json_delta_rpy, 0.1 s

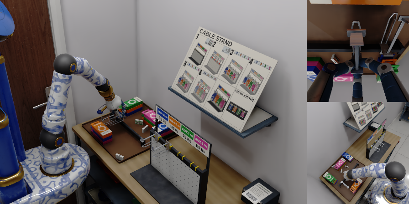R 502 125 106, 40 0 -92, 46 87 20, 5, tips 0 -9 146, 9 5 147, -11 5 147. Base. Camera -404 -1342 1290, 51 67 -54, 79 -61 0

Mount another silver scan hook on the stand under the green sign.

{"arm": {"position": {"x": 0.5, "y": -15.3, "z": 12.7}, "rotation": {"roll": 0.9, "pitch": 1.3, "yaw": 0.9}, "grip": 0.00}}
